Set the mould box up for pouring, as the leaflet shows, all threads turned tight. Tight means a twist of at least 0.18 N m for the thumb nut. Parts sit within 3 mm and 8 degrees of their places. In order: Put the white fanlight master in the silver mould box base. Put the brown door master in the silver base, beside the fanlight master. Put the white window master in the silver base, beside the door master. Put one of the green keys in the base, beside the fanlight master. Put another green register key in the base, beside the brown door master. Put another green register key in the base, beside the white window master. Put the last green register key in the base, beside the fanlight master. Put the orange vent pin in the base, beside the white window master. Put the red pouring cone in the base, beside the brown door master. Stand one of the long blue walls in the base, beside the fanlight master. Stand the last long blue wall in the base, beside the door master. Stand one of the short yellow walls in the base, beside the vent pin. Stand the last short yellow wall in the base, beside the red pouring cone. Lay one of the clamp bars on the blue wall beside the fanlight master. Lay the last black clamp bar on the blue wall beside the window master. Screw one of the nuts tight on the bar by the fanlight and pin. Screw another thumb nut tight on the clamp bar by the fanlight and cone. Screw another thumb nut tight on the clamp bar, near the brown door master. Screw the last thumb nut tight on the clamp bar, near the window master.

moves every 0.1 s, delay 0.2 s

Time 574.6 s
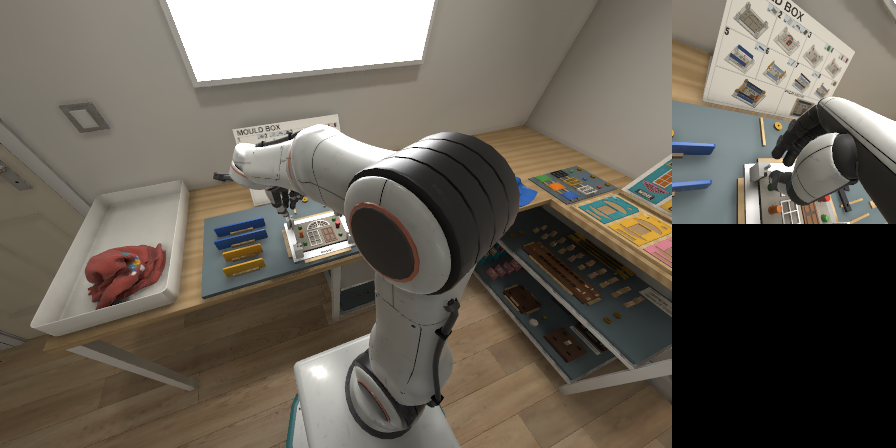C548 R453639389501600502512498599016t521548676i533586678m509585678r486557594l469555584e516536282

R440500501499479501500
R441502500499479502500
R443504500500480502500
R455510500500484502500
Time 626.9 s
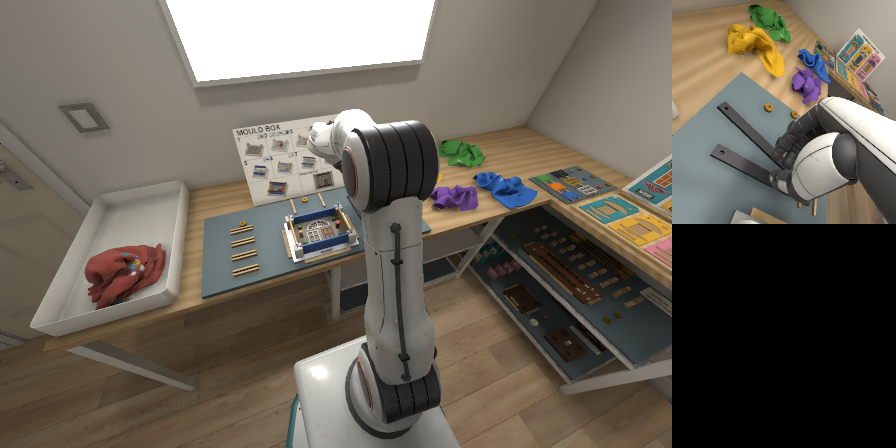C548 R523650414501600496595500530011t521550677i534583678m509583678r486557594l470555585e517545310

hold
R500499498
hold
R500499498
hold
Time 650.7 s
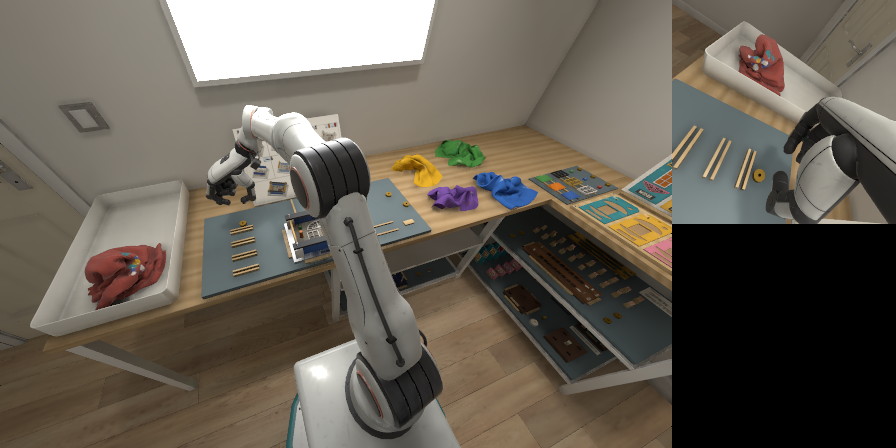C548 R414643397500600500402500481017t524539655i524594657m509562606r486557594l469556584e497558321

R500525500
R501524499
R502519499501500500500
R502513499
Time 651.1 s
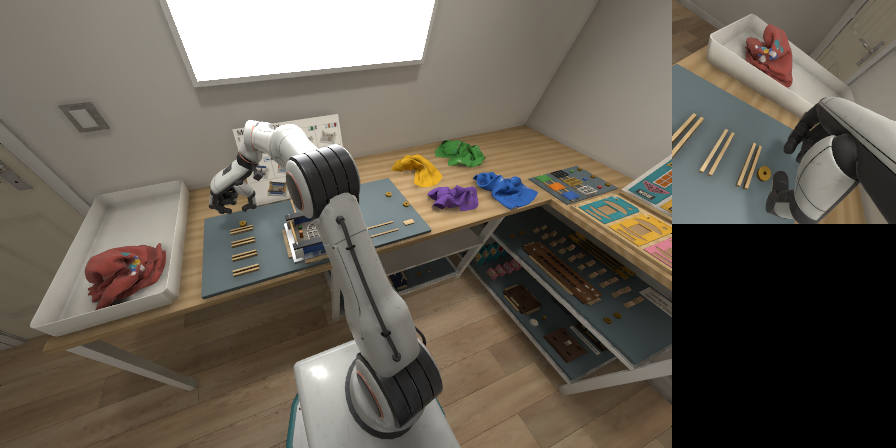C548 R412654397500600499402500479017t524539655i524594657m509562606r486557594l469556584e495562324

R501505499
hold
hold
hold
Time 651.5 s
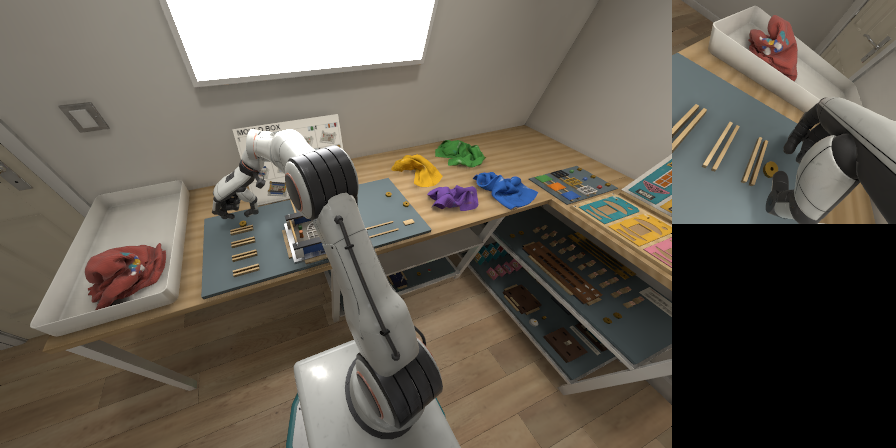C548 R413658397500600500402500479017t524539655i524594657m509562606r486557594l469556584e495562325

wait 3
R501505500
R501512500500500501500
R501518500
R501519500
R501516499
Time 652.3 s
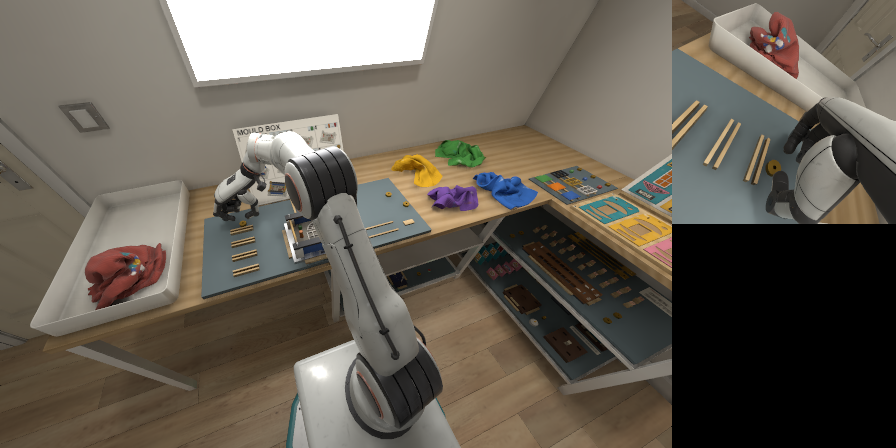C548 R413664397499600500402499479017t524539655i524594657m509562606r486557594l469556584e495564326

R501512499
R501506499500500500500
hold
hold
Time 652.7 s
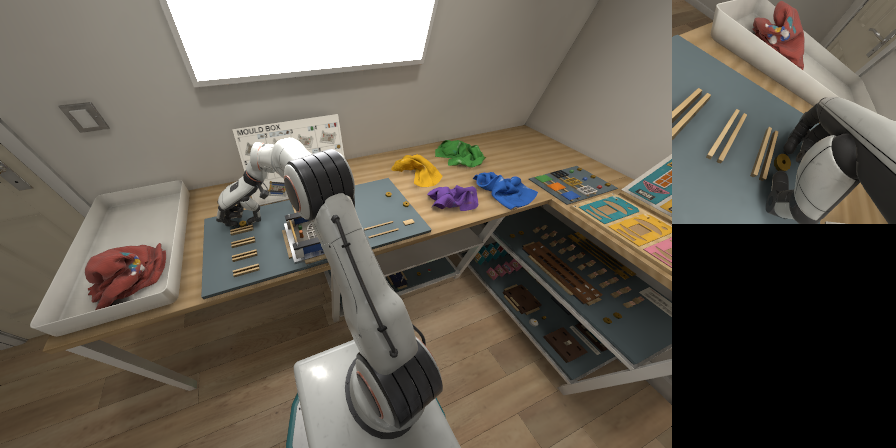C548 R412668397499600500402499479017t524539655i524593656m509562606r486557594l469556584e494566327

hold
Rt500503500i500498500
Rt500506500i500495500
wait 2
Ri501495500
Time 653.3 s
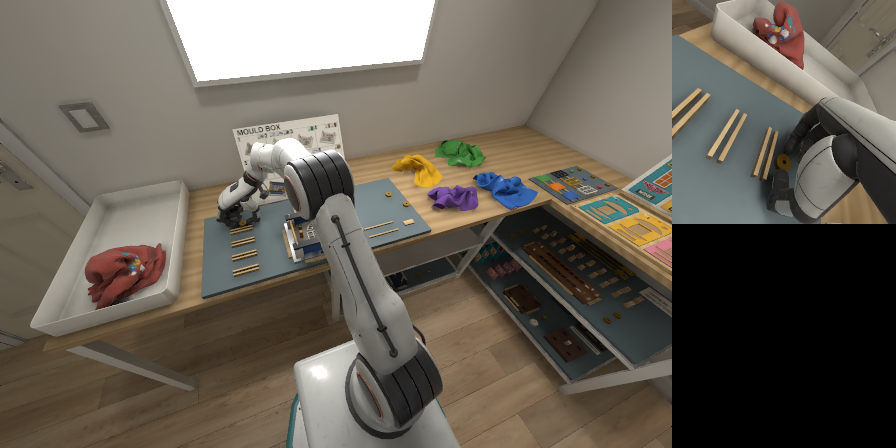C548 R412668397499600500402499479010t524545655i525590656m509562605r486557594l469556584e494566327

hold
Rt500496500i500495500
Rt501499499i500499499m500500499r500500499
Rt501502499i500498499m500500496r500500496l501501496
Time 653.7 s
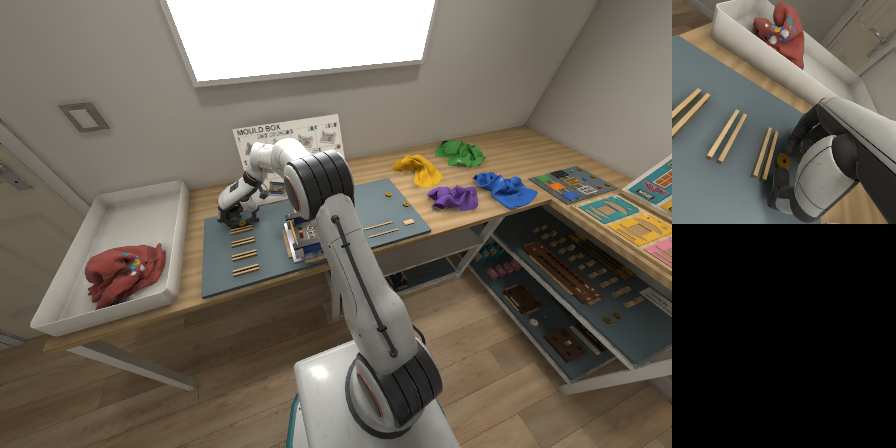C548 R412668397499600500402499479010t524543655i525587656m509562605r486557594l469556584e494566327

Rm500499495
R502500500t500504499i500497499m500500495r500500496l501501496
Rm500500495r500500496l501501497
Rm500500495r500500496l500501497
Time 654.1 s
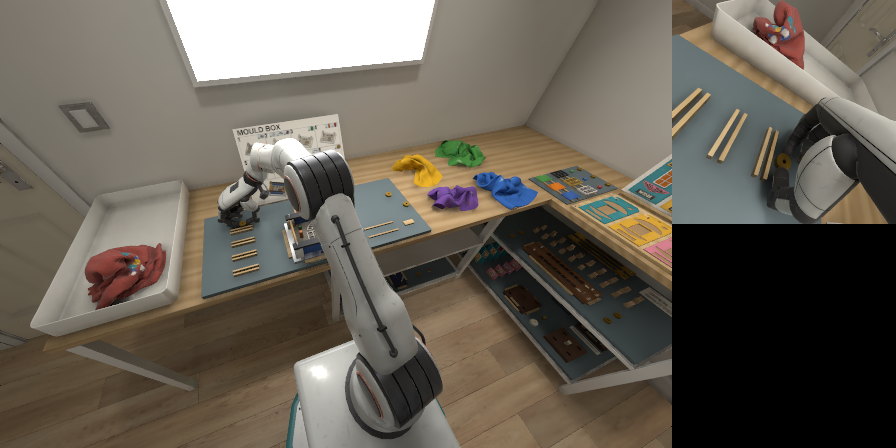C548 R412668397499600500402499479008t525545654i525587656m509561600r486557590l470557581e494566327

Rm500500496r500501496l500501497
Rm500500496r500501496l500501497
R501497499m500501497r499501496l500501497
R502486499m500501497r499501497
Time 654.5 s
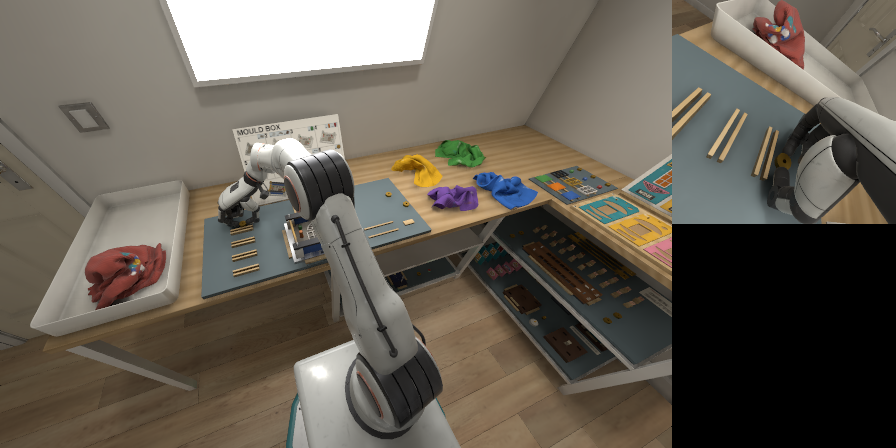C548 R412668397499600500402499479008t524545654i525587656m509562594r486558584l470558576e494566327

R502474499
R504466500500499500500i500496499m500501499r500502499
R507466499500497500500
R513467499500495500500
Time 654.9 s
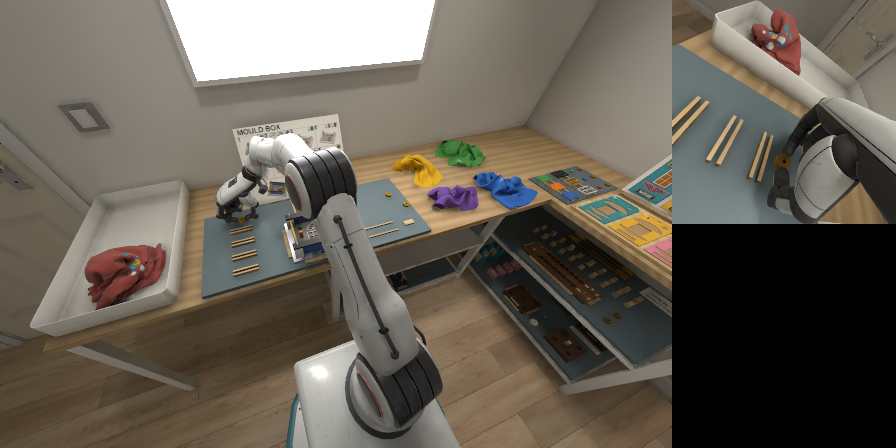C548 R413659397499600500402499479008t524545654i525587656m509563592r486559582l469559575e495563325

R519470497499493500500
R530472496499488499500
R542477496499483499500
R554484495499478499500
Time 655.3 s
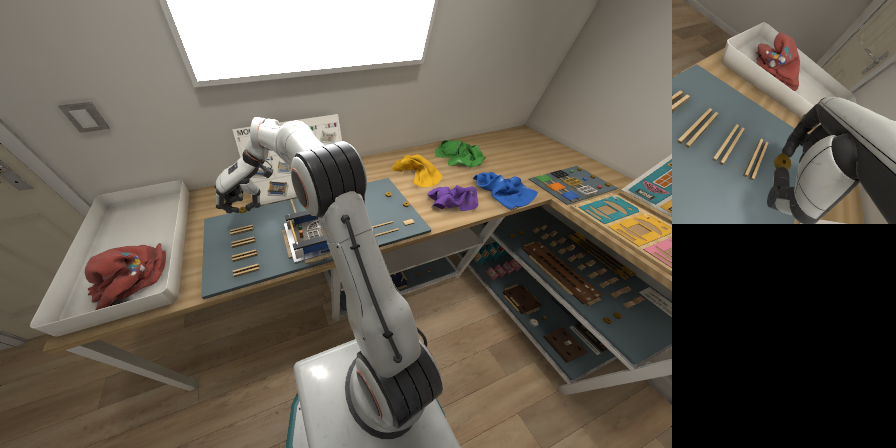C548 R421647396499600500406499467008t524545654i525586656m509563592r486560582l469559575e499559323

R561493493498475499500
R562499493498475498500
R558504493498477497500
R543510495498482497500
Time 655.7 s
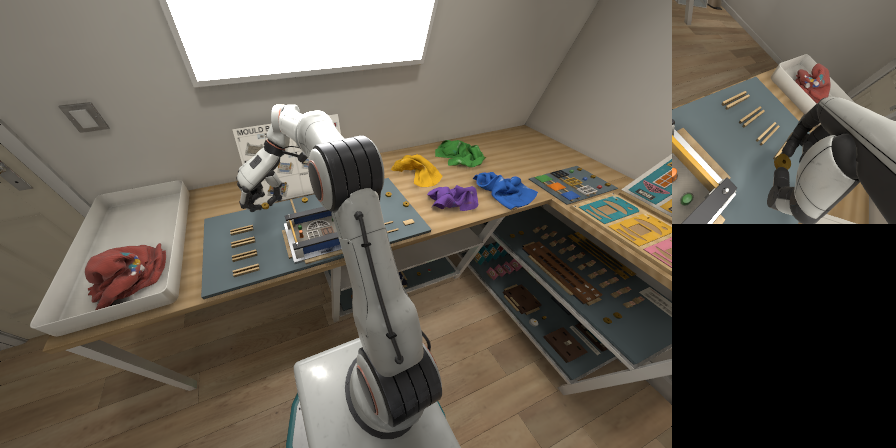C548 R445643394499600501423500437008t524545654i525586656m509563592r486560582l469559575e506557324

R525515497498489498500
R511512498
hold
hold
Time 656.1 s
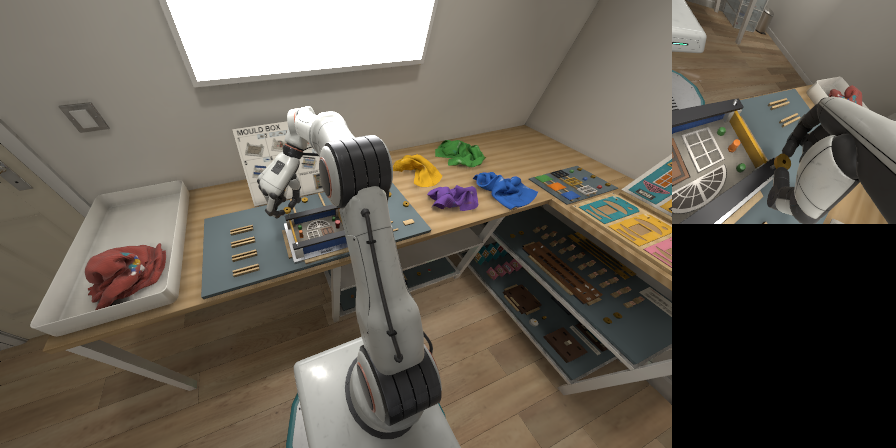C548 R458647392500600500435500424008t524545654i525586656m509563592r486560582l469559575e508559326

R501500499499500499500
R501500499499500499500
hold
hold
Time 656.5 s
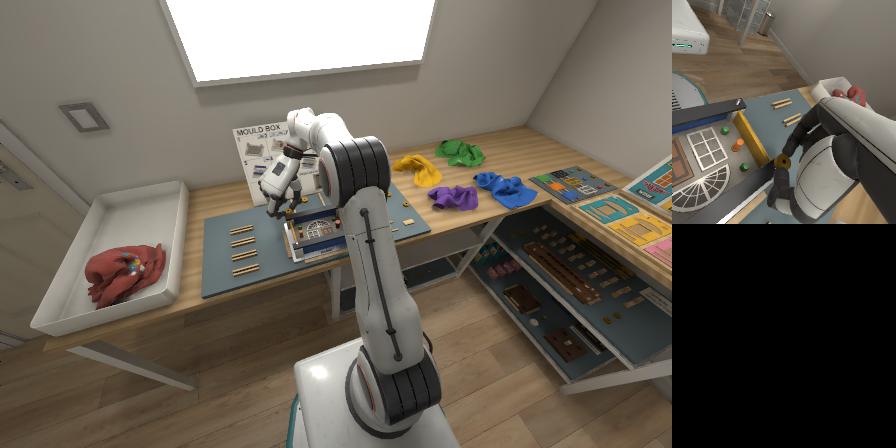C548 R458648392502600498435500424008t524545654i525586656m509563592r486560582l469559575e508559327

R501501499502500501500
R501503499503500501500
R501503499
R500503499501500501500
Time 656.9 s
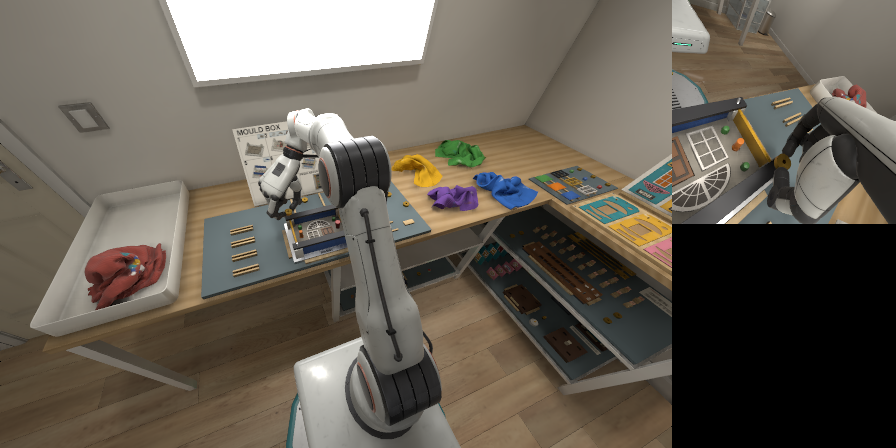C548 R458649392501600501435501424008t524545654i525586656m509563592r486560582l469559575e508558326

hold
R501500499
hold
hold
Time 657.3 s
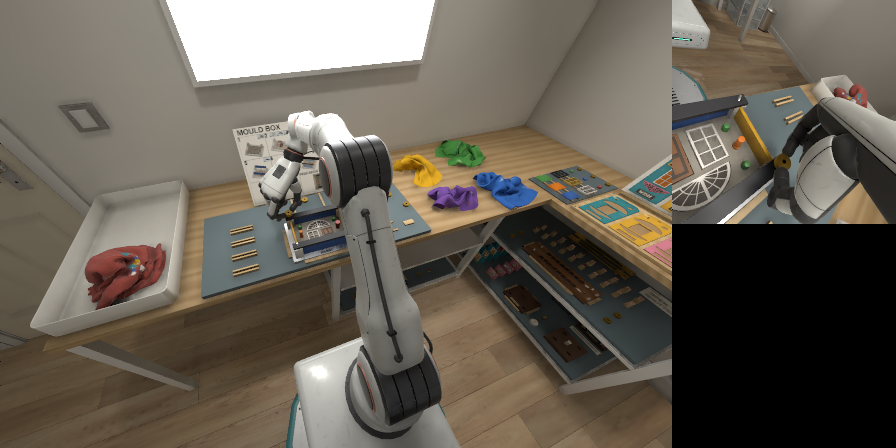C548 R458650392500600502435501424008t524545654i525586656m509563592r486560582l469559575e508558326

R501500499t501504499i501496498l500500499
R501502499t501505499i501495498m500500499r500501498
R501502499m500501498l500500498
R501502500500504500500t501506498i501494498
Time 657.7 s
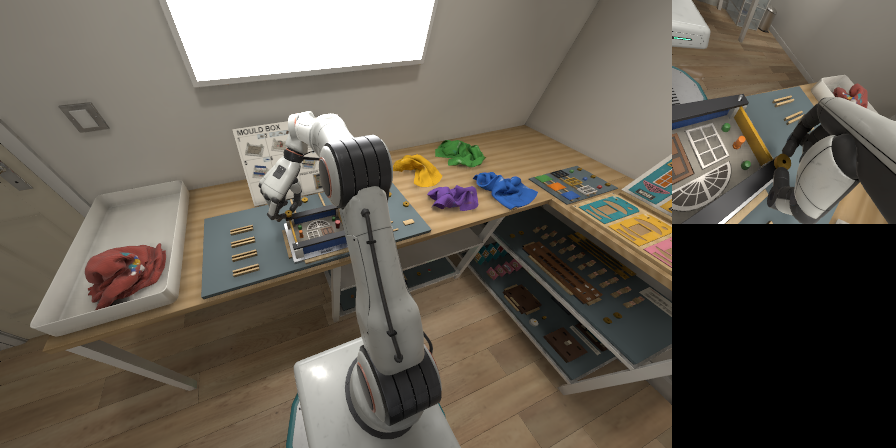C548 R458650392500600502435501424008t525545654i525586656m509563591r486560581l469559574e508558326

R502501500500521500500
R502499500500540500500m500500499r499500499l501501500
R503498500501549500500
R503499500501551501500
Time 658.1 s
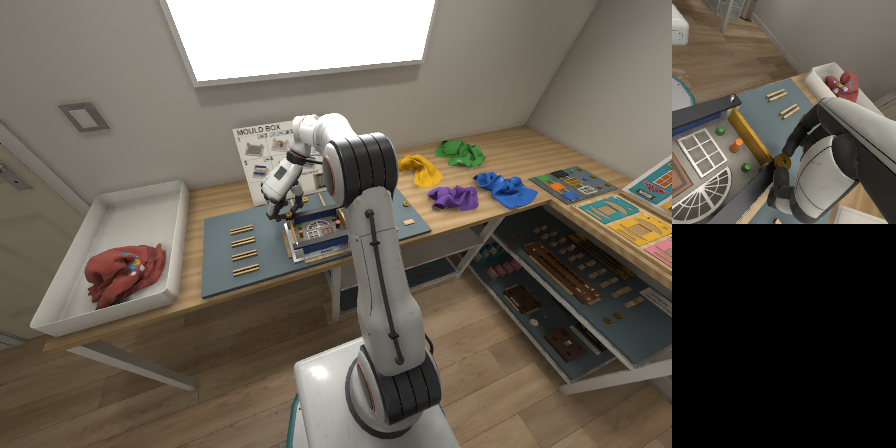C548 R458651392502600501416502446008t524545654i525586656m509564590r486561580l469559572e512553321

R503499500502550501500
R503498499502546501500
R503498498502543501500
R503499498502536500500
